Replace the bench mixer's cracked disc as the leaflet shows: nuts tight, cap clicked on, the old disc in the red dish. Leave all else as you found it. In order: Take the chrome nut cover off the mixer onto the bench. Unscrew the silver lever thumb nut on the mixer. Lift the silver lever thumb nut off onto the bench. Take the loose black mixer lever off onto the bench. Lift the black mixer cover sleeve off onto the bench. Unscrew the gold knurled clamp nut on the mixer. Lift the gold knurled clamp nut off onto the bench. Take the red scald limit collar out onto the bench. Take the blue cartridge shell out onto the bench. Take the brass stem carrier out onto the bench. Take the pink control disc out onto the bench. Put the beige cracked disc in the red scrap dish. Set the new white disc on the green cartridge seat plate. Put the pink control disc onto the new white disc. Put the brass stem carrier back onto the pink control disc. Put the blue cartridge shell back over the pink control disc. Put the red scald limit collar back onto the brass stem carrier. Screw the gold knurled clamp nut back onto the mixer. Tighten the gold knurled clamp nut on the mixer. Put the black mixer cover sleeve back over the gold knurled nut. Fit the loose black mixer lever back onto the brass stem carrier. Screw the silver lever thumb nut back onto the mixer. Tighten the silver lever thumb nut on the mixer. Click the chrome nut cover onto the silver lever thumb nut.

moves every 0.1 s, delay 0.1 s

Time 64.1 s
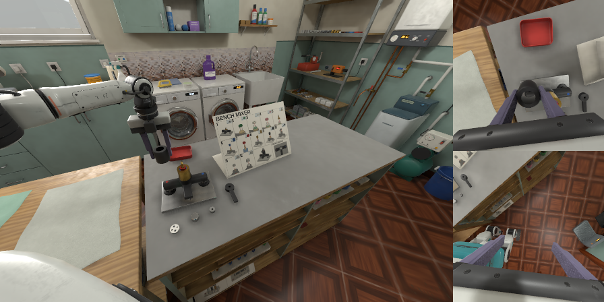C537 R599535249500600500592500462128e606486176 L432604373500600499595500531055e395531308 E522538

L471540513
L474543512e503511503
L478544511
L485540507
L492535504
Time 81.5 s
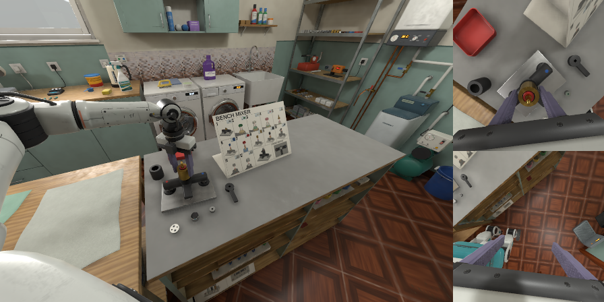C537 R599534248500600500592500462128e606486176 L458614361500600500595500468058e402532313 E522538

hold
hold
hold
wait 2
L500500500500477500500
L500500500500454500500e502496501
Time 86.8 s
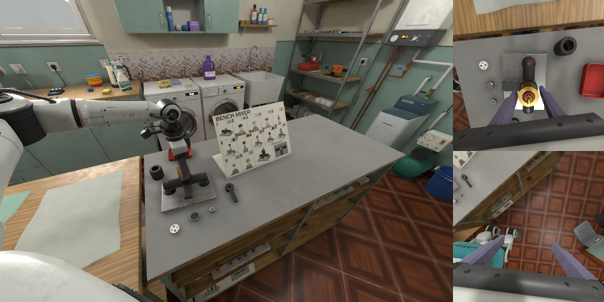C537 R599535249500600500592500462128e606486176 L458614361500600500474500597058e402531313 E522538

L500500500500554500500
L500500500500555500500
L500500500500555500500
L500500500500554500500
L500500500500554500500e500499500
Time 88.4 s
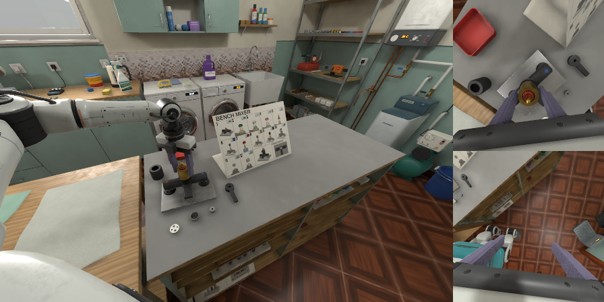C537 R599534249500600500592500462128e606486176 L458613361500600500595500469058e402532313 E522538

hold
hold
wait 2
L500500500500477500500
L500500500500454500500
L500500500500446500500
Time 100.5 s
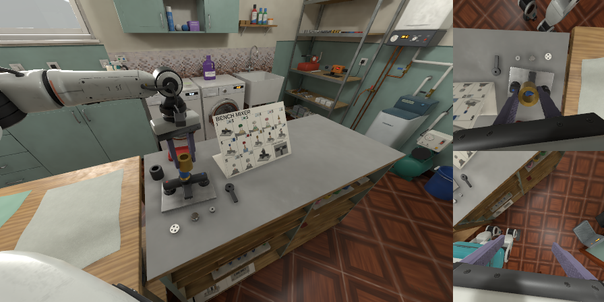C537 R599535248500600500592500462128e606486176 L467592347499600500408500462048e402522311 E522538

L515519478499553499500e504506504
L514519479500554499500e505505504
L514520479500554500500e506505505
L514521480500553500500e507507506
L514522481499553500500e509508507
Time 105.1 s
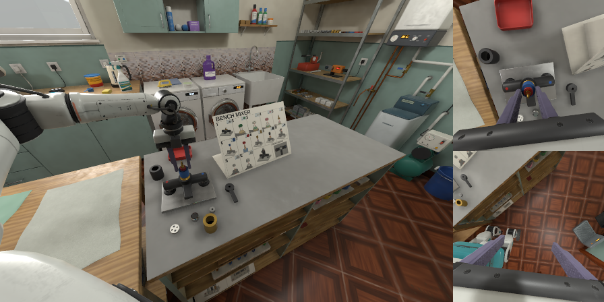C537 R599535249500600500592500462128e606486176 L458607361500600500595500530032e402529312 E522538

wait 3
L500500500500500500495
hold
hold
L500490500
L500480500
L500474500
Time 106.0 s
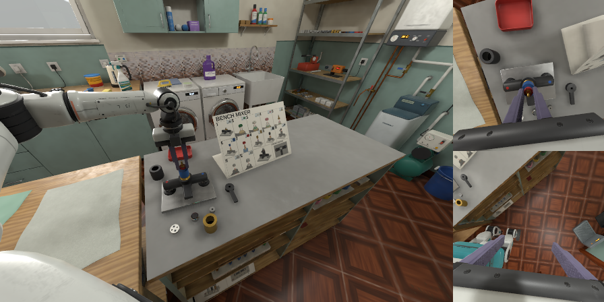C537 R599535248500600500592500462128e606486176 L458603361500600500595500530024e401528312 E522538

L502474500
L508479495e504488500
L517488489
L529500482
L538512476
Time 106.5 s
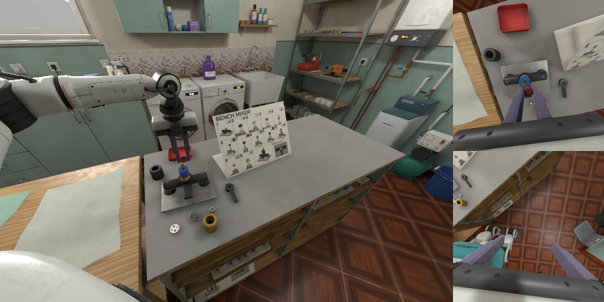C537 R599535249500600500592500462128e606486176 L466595356500600500595500531024e404524313 E522538

L540521474
L540526474
L539529475
L538531476e526505512
L536533477
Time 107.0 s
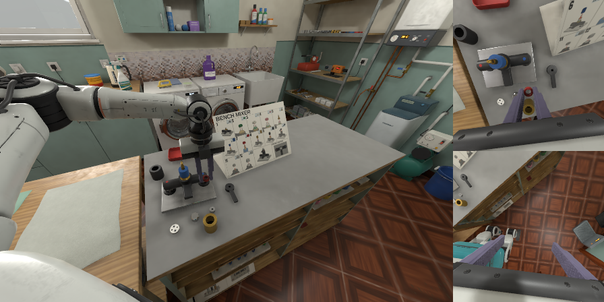C537 R599535248500600500592500462128e606486176 L487609342499600500595501530024e418526320 E522538

L534535478
L531539480
L528541483
L520540488
L512537492
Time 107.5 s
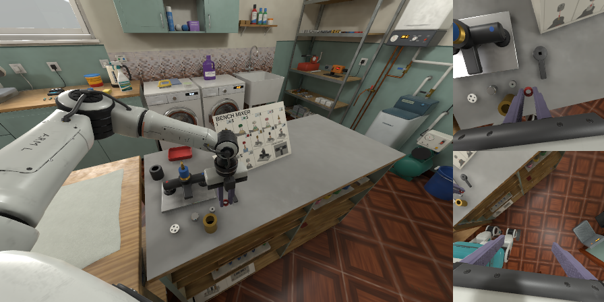C537 R599535248500600500592500462128e606486176 L503630332499600500595501530024e434536325 E522538

L505527497
L501515499500500499515
L500506500e501500501
hold
hold
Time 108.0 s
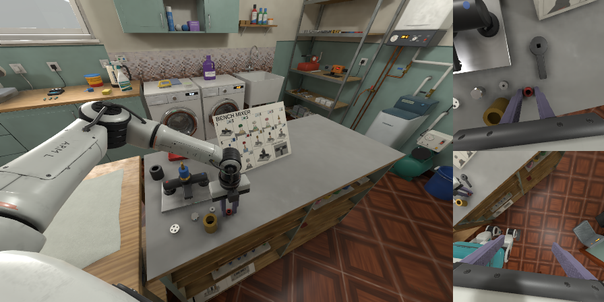C537 R599535249500600500592500462128e606486176 L505639331500600500595500531039e437539325 E522538

hold
hold
L500490500
L499478501500500500515
L495466503
L490457506
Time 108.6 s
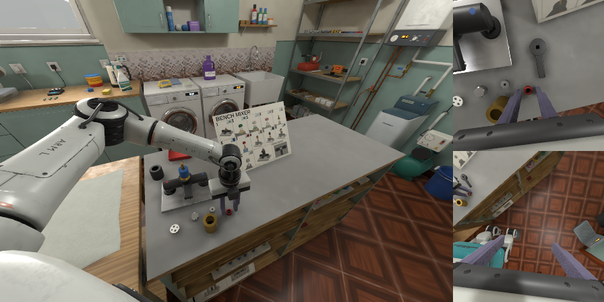C537 R599535248500600500592500462128e606486176 L504632331500600500595500531039e434535325 E522538

L484454511
L477456514
L472459517
L469462519e474484489
L467467522500500501500e474486488
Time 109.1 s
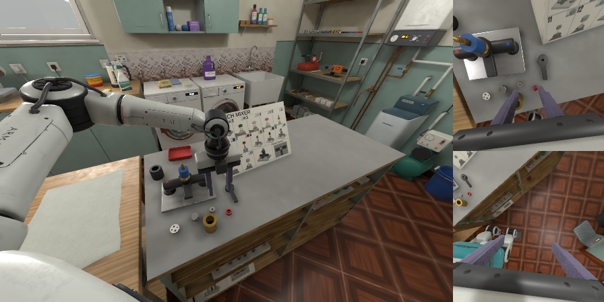C537 R599535249500600500592500462128e606486176 L493608339501600500595499530054e419525320 E522538

L464471523
L461475525
L459481526
L458491527
L459502527
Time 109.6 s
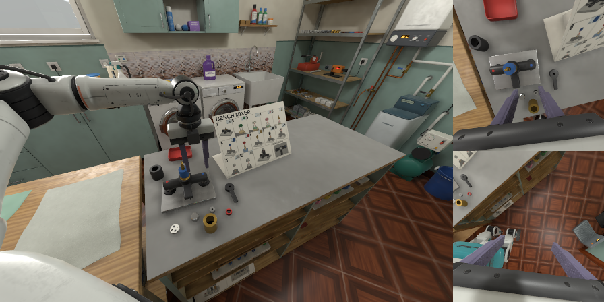C537 R599535249500600500592500462128e606486176 L472594352501600500595499530054e405524313 E522538

L467518522
L478532514e494509498
L488536507
L496533503
L500527501
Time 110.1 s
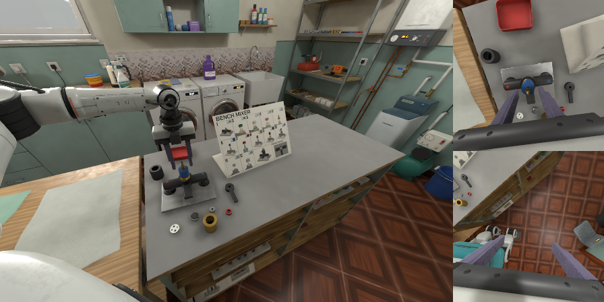C537 R599535248500600500592500462128e606486176 L458607361500600500595500530054e402529312 E522538

L500520500
L500511499
hold
L500500500
L500499500500500500480
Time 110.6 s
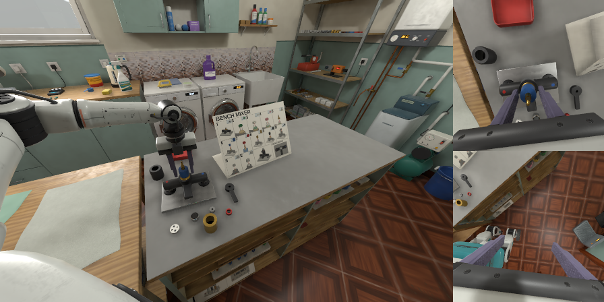C537 R599535248500600500592500462128e606486176 L458614361500600500595500530054e402531313 E522538

hold
L500500500
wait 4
L500500500500500500494
hold
hold
L500491500
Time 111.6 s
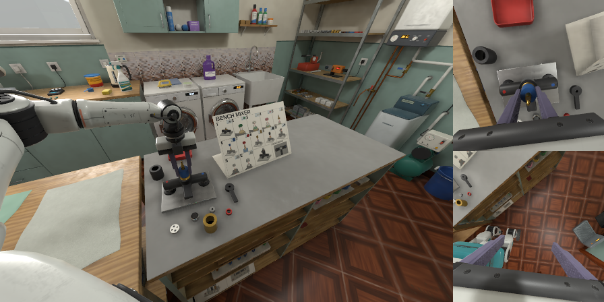C537 R599535249500600500592500462128e606486176 L458614361500600500595500530038e402531313 E522538

L500482500
L500476500
L500473500
L500472500
L500473500
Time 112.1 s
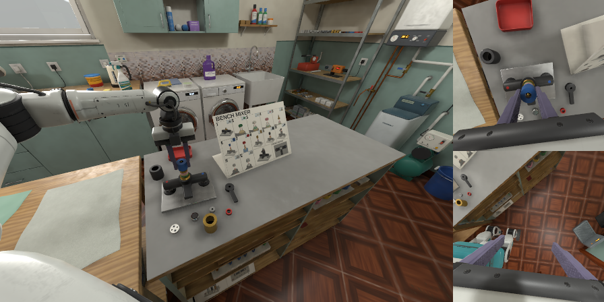C537 R599535248500600500592500462128e606486176 L458602361500600500595500530038e401528312 E522538

L502475500
L507478500e506487501
L519486499e513489506
L532496497e521493511
L541507496
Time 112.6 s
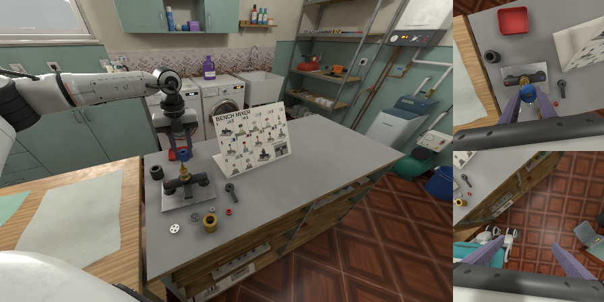C537 R599535249500600500592500462128e606486176 L466593360500600500595500530038e407523314 E522538

L547513495
L548517495
L547520495
L546523495
L545524496
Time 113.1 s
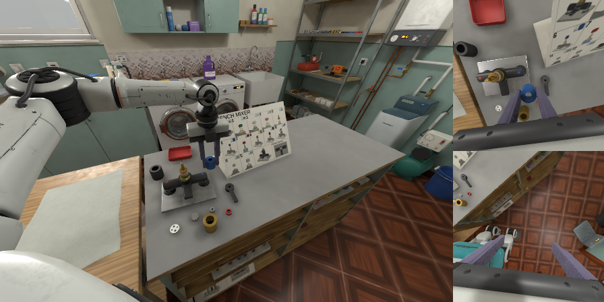C537 R599535249500600500592500462128e606486176 L492602357499600500595501531038e427525322 E522538

L544525496
L543527496e539511506
L541529496e540513504
L539531496e537516501
L536535497
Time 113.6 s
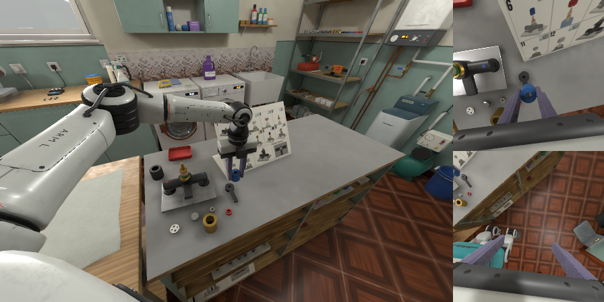C537 R599534249500600500592500462128e606486176 L515618355499600499595501531038e449532325 E522538

L532537497
L523536498
L513532499
L505523500
L501514501501500500516
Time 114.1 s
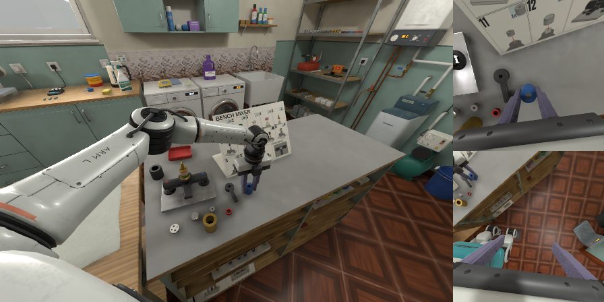C537 R599534249500600500592500462128e606486176 L526635353500600500595500531038e462544323 E522538

L500506500
hold
hold
hold
hold
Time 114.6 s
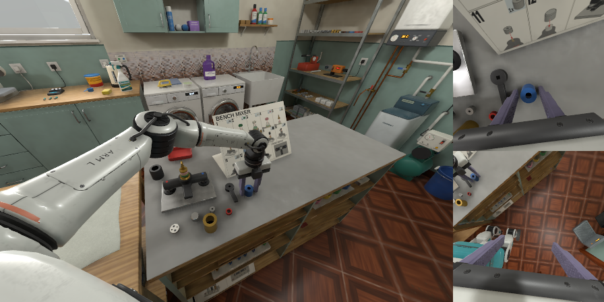C537 R599534249500600500592500462128e606486176 L526637354500600500595500531054e462544323 E522538

L500500500
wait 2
L500491500
L500480500500500500471
L497471501
L491468501
L480465502499500500500
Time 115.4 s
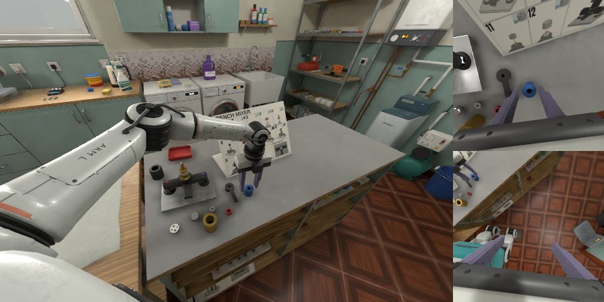C537 R599534249500600500592500462128e606486176 L524626354500600501595500531039e458538324 E522538

L469465503
L462466504
L460468504
L459471504e461482496
L457473504e462483494
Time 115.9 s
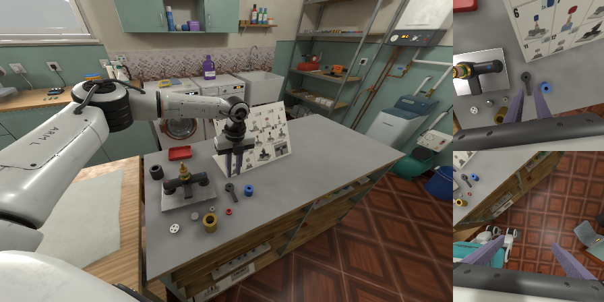C537 R599535248500600500592500462128e606486176 L504608356500600500595500530025e437527324 E522538

L456474504
L456475504
L455477505
L453480505
L452483505
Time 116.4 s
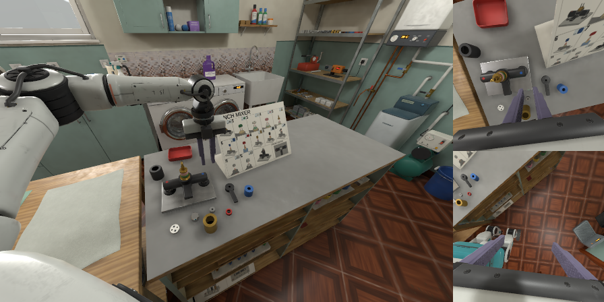C537 R599535248500600500592500462128e606486176 L479595359500600500595500530025e416523318 E522538

L453487505
L457497504
L464508503e478504488
L478519502
L492525501
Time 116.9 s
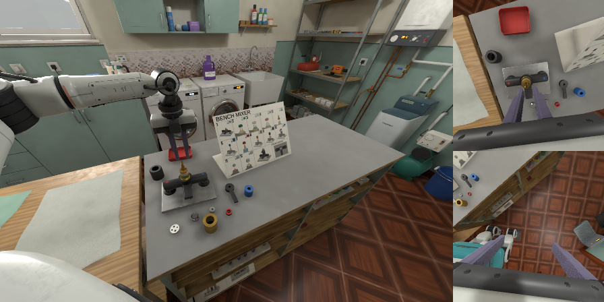C537 R599535249500600500592500462128e606486176 L459596361500600500595500530025e402525312 E522538

L498525500
L499519500
L500510500
hold
hold
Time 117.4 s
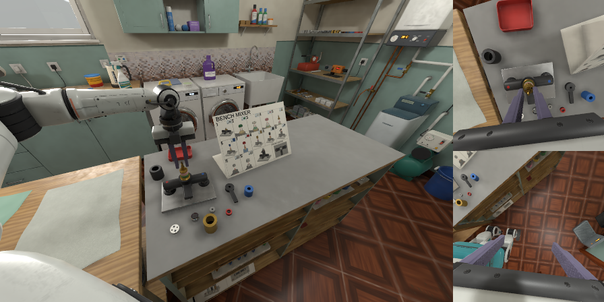C537 R599535248500600500592500462128e606486176 L458604361500600500595500530025e402528312 E522538

L500500500500500500475
hold
hold
hold
hold
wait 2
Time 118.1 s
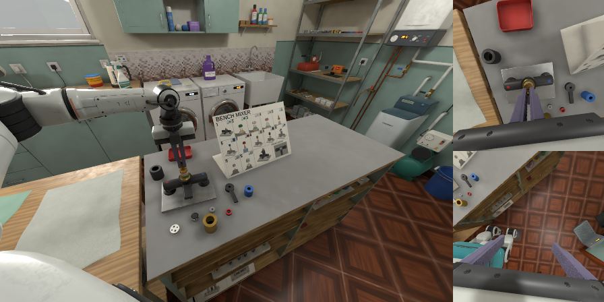C537 R599535248500600500592500462128e606486176 L458604361500600500595500530007e402528312 E522538

hold
L501491500
L504483498
L516484493
L529492486
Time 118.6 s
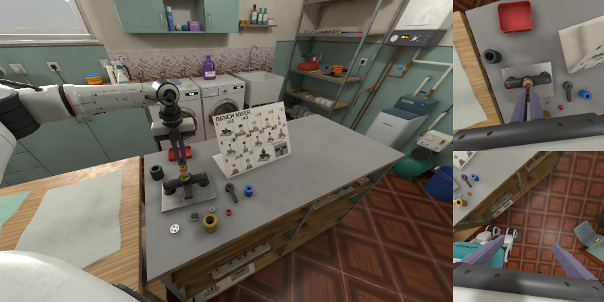C537 R599535249500600500592500462128e606486176 L461599359500600500595500531007e403527312 E522538

L540502481e520493510
L546510478e524496512
L547514477e527499513
L547517478500500499500e530501513
L546520478e534503513
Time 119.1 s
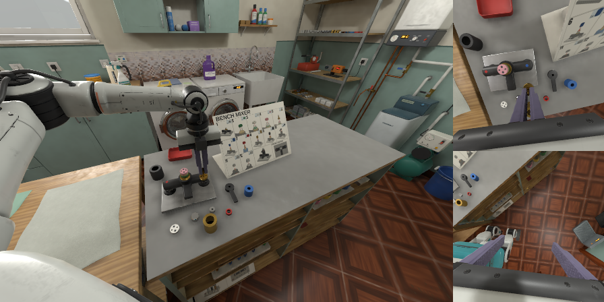C537 R599535249500600500592500462128e606486176 L486604348499600500595501531007e417525319 E522538

L546522478e535506512
L545523479e536506510
L544525479
L542527480
L540529481
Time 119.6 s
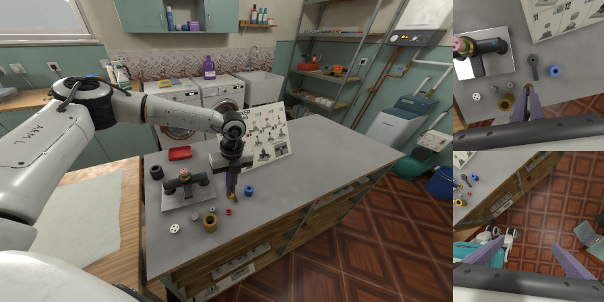C537 R599535248500600500592500462128e606486176 L510617336499600500595501530007e439529325 E522538

L532531485
L522531489
L511524495
L503516499500500499518
hold
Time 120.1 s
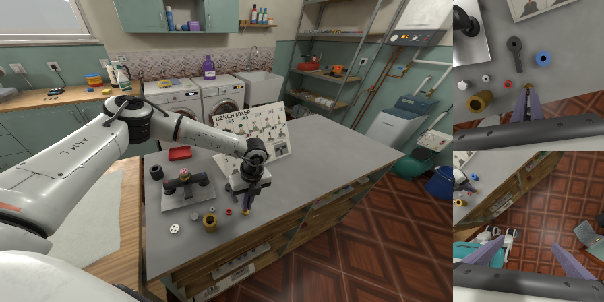C537 R599535248500600500592500462128e606486176 L520632331500600500595500531007e451537325 E522538

hold
L500501500
hold
hold
hold
L500489500
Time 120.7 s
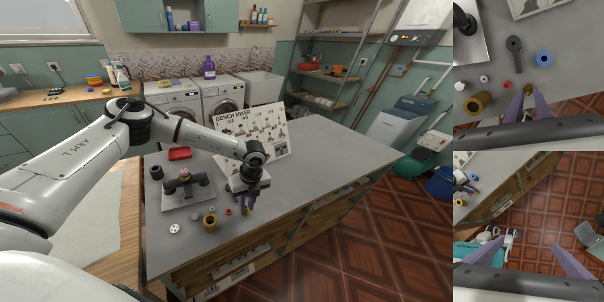C537 R599535248500600500592500462128e606486176 L520632331500600500595500531025e450538325 E522538

L499478501500500500520
L493471504
L484470507
L472471513e472481498
L461474518
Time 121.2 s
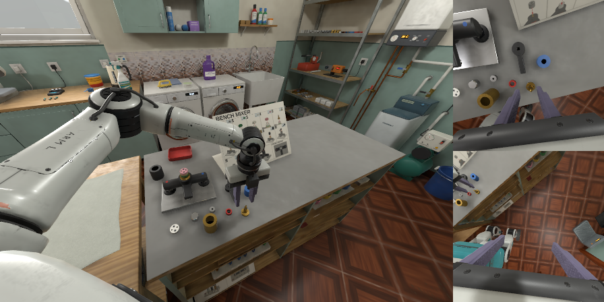C537 R599535248500600500592500462128e606486176 L516619333501600500595499531045e441529325 E522538

L456478521
L454481522
L453484523500500501500
L452486523
L452488523
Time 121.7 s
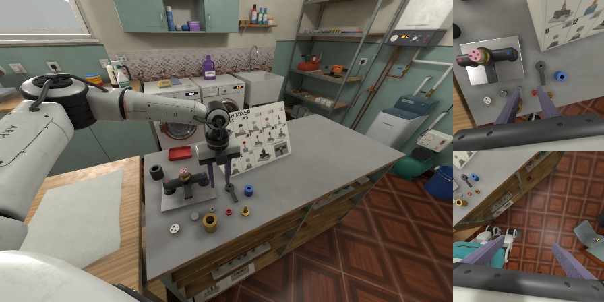C537 R599535249500600500592500462128e606486176 L491608345501600500595499530045e418526320 E522538

L452490523e470497487
L451494523
L452498523
L459507519
L470513515
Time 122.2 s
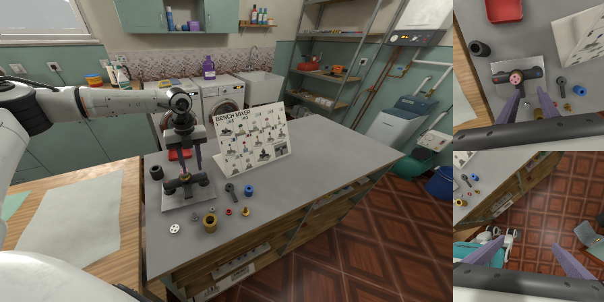C537 R599535249500600500592500462128e606486176 L464605358501600500595499531045e403528313 E522538

L484517508
L495517503
L500511500
L501504500
hold
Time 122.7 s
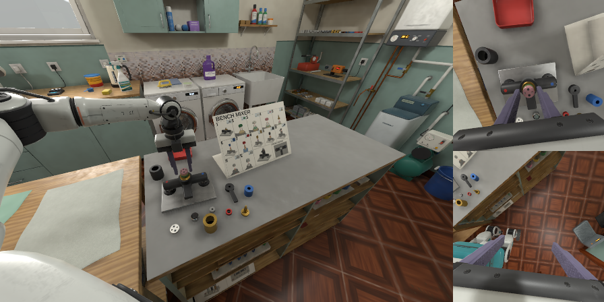C537 R599535248500600500592500462128e606486176 L458612361500600500595500531045e402531313 E522538

L500500500500500500482
hold
hold
hold
hold
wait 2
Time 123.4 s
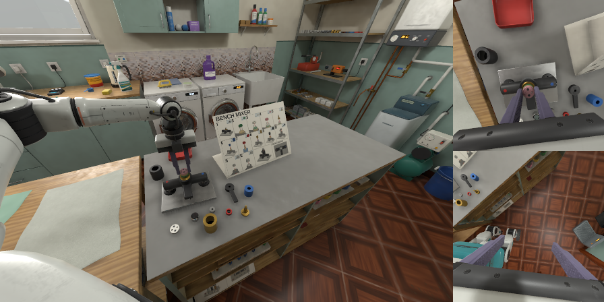C537 R599535248500600500592500462128e606486176 L458612361500600500595500531031e402531313 E522538

L500500500500500500496
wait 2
L500491500
L501482500
L508481498
L516485496
L529493493e516491508
